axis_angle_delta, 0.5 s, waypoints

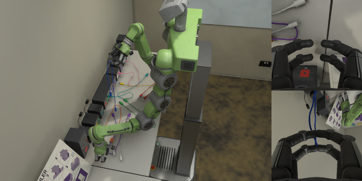R 410 91 1352, 48 61 -64, -79 61 -1, 0, tips 18 -4 131, 18 5 132, -18 6 130, -18 -5 129. L 398 471 923, 0 0 -100, -1 100 0, 14, tips 18 15 131, 18 -15 130, -18 -15 131, -18 15 131. Base. Camera -36 1173 2249, 20 -69 -70, -97 -24 -4

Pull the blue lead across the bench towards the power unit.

right position: 0.0 0.0 0.0; thumb: 0.1 1.7 -1.4; index: 0.0 -2.7 -2.2; middle: 0.0 -2.4 -1.9; ring: 0.0 2.4 -1.8
left position: 0.0 0.0 0.0; rotation: 0.91 -0.41 0.05 0.1; gripper: 1.5; thumb: 0.0 0.0 0.0; index: 0.0 -0.1 0.0; middle: 0.0 0.0 0.0; ring: 0.0 0.1 0.0
base: 0.0 0.0 0.0
